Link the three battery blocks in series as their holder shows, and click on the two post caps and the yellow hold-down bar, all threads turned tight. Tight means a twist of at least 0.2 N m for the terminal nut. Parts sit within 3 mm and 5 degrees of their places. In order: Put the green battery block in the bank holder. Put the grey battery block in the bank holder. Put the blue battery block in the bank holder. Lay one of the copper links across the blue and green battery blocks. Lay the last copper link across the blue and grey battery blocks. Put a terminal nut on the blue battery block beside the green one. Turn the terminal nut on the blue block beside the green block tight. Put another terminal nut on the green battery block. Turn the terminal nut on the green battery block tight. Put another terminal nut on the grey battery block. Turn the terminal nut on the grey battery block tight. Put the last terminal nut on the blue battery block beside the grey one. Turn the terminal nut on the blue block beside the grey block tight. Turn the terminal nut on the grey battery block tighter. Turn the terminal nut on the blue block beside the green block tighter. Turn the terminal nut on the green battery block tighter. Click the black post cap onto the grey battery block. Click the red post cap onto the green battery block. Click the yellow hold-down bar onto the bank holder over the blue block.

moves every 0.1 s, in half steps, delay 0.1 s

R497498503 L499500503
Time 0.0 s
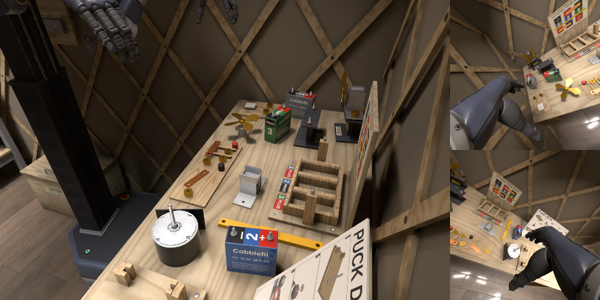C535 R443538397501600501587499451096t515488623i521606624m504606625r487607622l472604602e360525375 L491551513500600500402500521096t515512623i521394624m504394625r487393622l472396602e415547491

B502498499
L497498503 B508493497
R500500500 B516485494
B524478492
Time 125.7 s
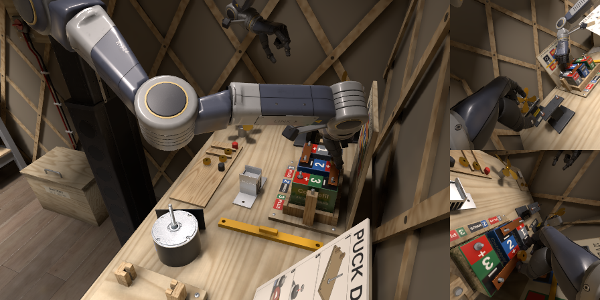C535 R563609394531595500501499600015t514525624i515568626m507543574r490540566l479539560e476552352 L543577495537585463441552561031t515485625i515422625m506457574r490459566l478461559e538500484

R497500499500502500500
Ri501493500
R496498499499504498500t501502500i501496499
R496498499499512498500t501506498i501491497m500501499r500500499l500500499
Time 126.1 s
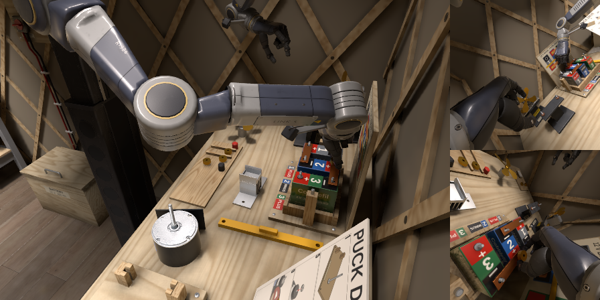C535 R563609394531595500502499600011t514528625i515565626m507543574r490540566l479539560e475552351 L543577495537585463441552561031t515485625i515422625m506457574r490459566l478461559e537500484

R497500499500522500500t502512497i502487496m500500497r500500497l501500497e487502487
R497500499500542500500t502513496i502486495
R498500501498562501500t502513497i502486496m500500497r500500497l501501497
R497500503500572500500m500500497r500500497l501501497e468528494
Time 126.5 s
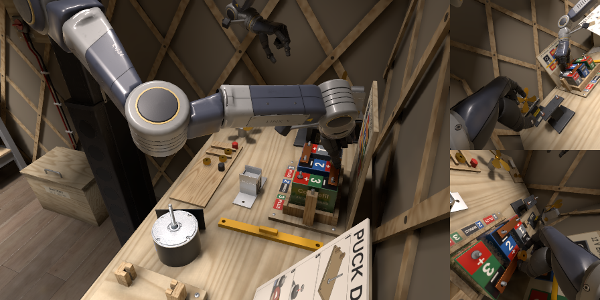C535 R563609394530595492527500596009t515529624i515564626m507543571r490540563l479539557e470554347 L543577495537585463441552561031t515485625i515422625m506457574r490459566l478461559e537500484

R497500503500574500500m500500497e471546514
R499500503500574500500m500500497r500500497l500500498
R501500502500576500500
R501498502500576500500m500500497r500501497l500500498
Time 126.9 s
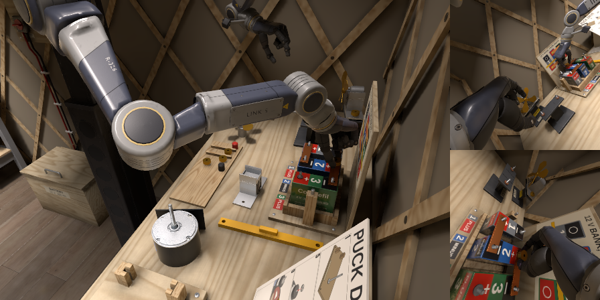C535 R563609394520595478574500568009t514530624i515564626m507544568r490540560l479540554e466561351 L543577495537585463441552561031t515485625i515422625m506457574r490459566l478461559e537500484

R500498500507584502500
R501498497516594505500m500500497l500501498
R500498494529598505500r499501498
R499498490540598499500e511514538
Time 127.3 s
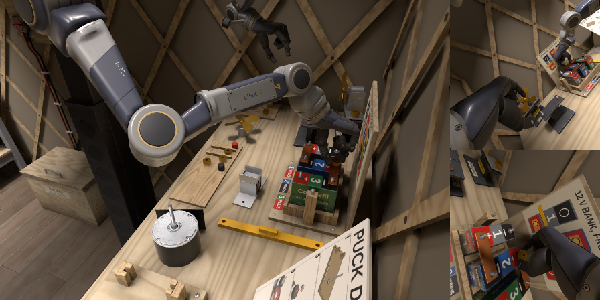C535 R563609394502598480600499508009t515529624i515564626m507544564r490541557l479540552e469566361 L543577495537585463441552561031t515485625i515422625m506457574r490459566l478461559e537500484

R495498491534598495500m500501499r500501499l500501499e516508539
R494500496519598493500e530498549
R495500498512598492500
R493500498513598487500
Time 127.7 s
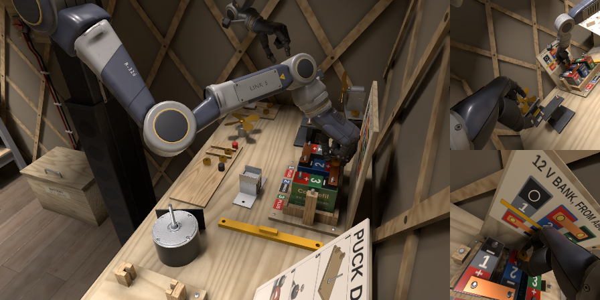C535 R563609393501600501579500438010t516530624i515564626m507545563r490542556l478541551e474567371 L543577495537585463441552561031t515485625i515422625m506457574r490459566l478461559e537500484

R491500499514598478500
R489500499514598472500e521492550
R490500501509596470500e530482555
R493500505502596474500e539468569
